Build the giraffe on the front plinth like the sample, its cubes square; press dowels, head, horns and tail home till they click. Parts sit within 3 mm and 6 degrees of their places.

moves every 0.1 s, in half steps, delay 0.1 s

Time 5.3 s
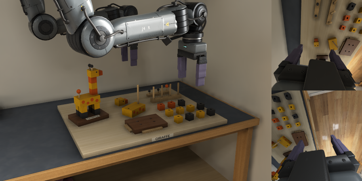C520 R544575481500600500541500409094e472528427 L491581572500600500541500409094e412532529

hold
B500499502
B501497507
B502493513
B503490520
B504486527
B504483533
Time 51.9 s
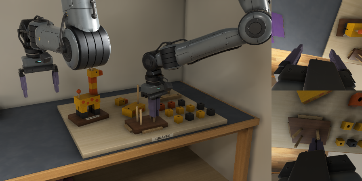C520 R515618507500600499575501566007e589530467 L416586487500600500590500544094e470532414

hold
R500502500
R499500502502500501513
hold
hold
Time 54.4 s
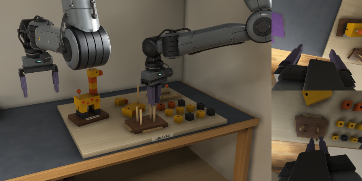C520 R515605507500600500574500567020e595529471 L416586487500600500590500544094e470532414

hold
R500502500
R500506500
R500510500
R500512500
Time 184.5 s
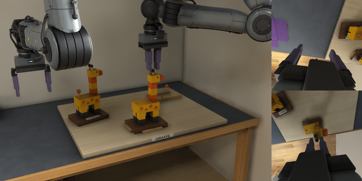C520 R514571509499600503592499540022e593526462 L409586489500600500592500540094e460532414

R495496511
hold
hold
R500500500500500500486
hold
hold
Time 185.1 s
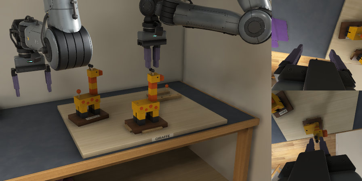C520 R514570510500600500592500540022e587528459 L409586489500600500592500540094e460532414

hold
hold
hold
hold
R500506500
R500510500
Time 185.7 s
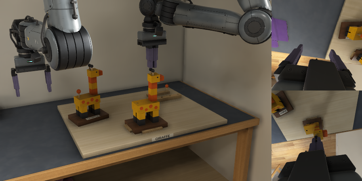C520 R514570510500600500592500540005e587528459 L409586489500600500592500540094e460532414

R499512502
R499512502
R502508501
R502506501
hold
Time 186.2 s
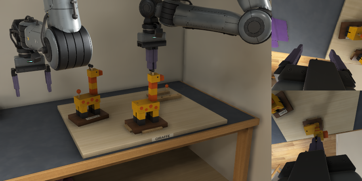C520 R513571511500600500592501540005e587528459 L409586489500600500592500540094e460532414

hold
R501504498
R501500498500500500527
R501486498
R504470502
R515472511
R530488525
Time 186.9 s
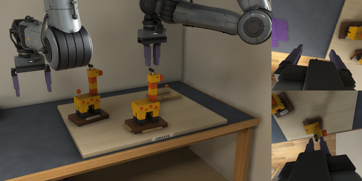C520 R514567511499600500592501540031e587528459 L409585489500600500592500540094e460532414

R550506543
R562520562
R564532572
R559542578
R552546582
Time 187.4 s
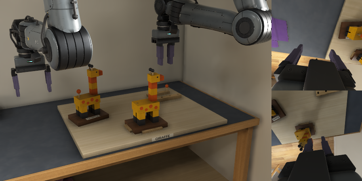C520 R529572526499600499592501540032e582527453 L409586489500600500591500540094e460532414

R547550584
R543554584
R537554586
R532554588
R527554590
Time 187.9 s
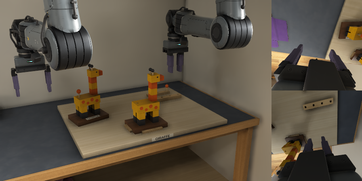C520 R541586548499600499592501540032e568532460 L409586489500600500592500540094e460532414

R521554592
R516554593501498498500
R509552595
R503548594
R495542597
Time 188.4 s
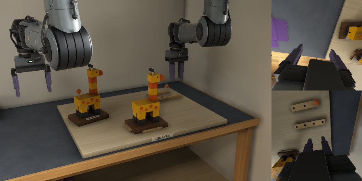C520 R545600571500600499591501541032e561534483 L409586489500600500592500540094e460532414

R484536596
R475526592
R469518581
R473510558
R480504533
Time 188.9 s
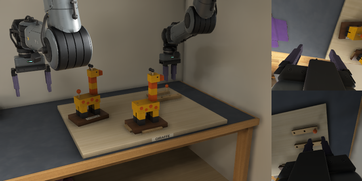C520 R540609596500600499591500541032e556528511 L409586489500600500592500540094e460532414

R490502511
hold
hold
R500500500
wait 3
R500526500
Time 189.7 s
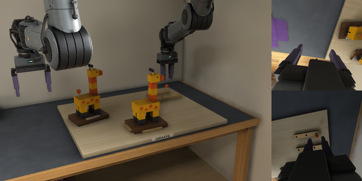C520 R537609600500600499591500541032e555526516 L409586489500600500591500540094e460532414

R500550500500500500490
R500552500
R500540500
R500522500
hold
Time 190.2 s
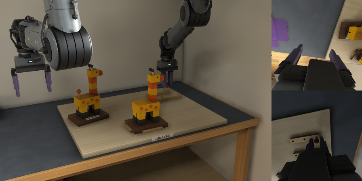C520 R537618600500600499591500541023e554522522 L409586489500600500591500540094e460532414

hold
R498500499500500500478
hold
hold
hold
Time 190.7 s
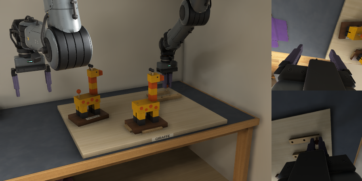C520 R537620600500600499591500541015e553522522 L409586489500600500592500540094e460532414

hold
hold
R498484499
R495468496
R482462476
R466460455
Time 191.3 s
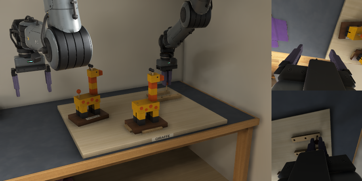C520 R536615600500600500591500541015e554524520 L409586489500600500591500540094e460532414

R452458438
R444456430
R443456423
R444458421
R445462419
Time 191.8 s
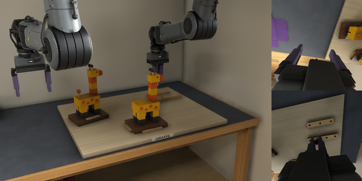C520 R523603582500600500591500541015e554531500 L409586489500600500591500540094e460532414

R446462417
R449464415
R452466414
R453468412
R455472411
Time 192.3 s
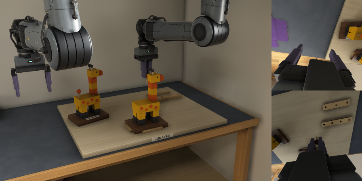C520 R509593558500600500591500541015e559534485 L409586489500600500592500540094e460532414

R459476408
R462478405
R469484402
R475490402
R483498399
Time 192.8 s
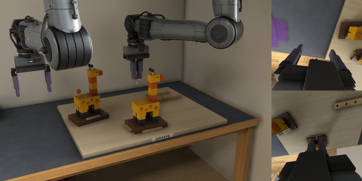C520 R498587532500600500591500541015e569534478 L409586489500600500592500540094e460532414

R492506399
R504514405
R511520419
R514520442
R511514467
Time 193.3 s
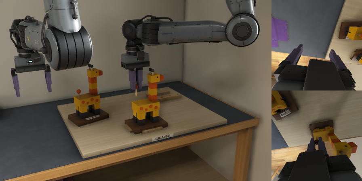C520 R498590509500600500591500541015e581532475 L409586489500600500592500540094e460532414

R505506485
R502502496
hold
hold
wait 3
R500512500501502498500
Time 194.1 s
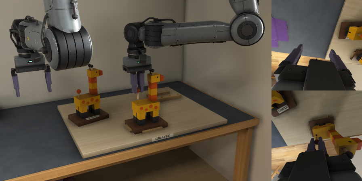C520 R500592504500600499591500541015e584531474 L409586489500600500592500540094e460532414

R498524499
R498522499
R500516500
R502512501
R502510501
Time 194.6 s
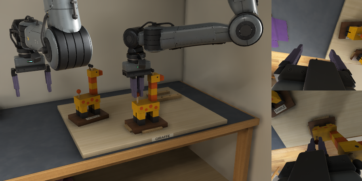C520 R499596504501600500592499540015e583531473 L409586489500600500592500540094e460532414

hold
hold
R500508500
R500510500
R502514501
R503520499
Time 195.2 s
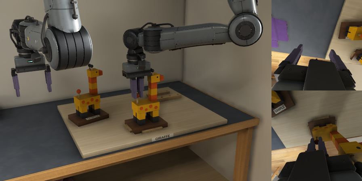C520 R499597504501600499592499540015e582532473 L409586489500600500592500540094e460532414

hold
R503514497
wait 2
R503504499
R500500500501500498513
hold
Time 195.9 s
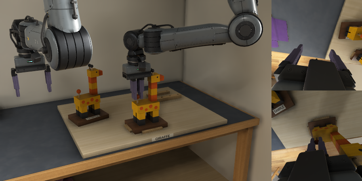C520 R499598504500600500592500540015e582532472 L409586489500600500591500540094e460532414

hold
hold
hold
hold
R500482500500500500540
R498462499500500500540
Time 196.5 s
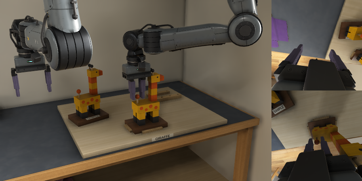C520 R499598504501600500592499540028e582532473 L409585489500600500592500540094e460532414

R486444498499500502528
R473432496
R467428496
R469434495
R474454494
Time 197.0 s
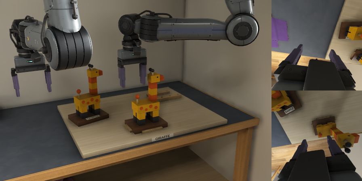C520 R495583504500600500592500540070e581532480 L409586489500600500591500540094e460532414

R480474495
R490488498
hold
hold
hold
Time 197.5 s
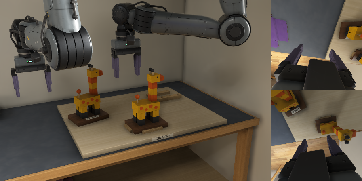C520 R490575503500600500592500540070e577533484 L409586489500600500592500540094e460532414

hold
hold
hold
hold
hold
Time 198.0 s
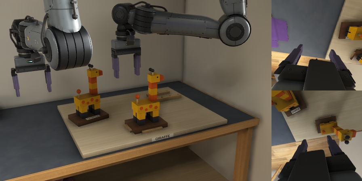C520 R490576503500600500592500540070e577533484 L409586489500600500592500540094e460532414

hold
hold
hold
hold
hold
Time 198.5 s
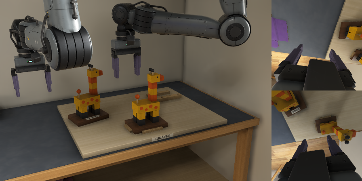C520 R490576503500600500592500540070e577533484 L409586489500600500592500540094e460532414

done
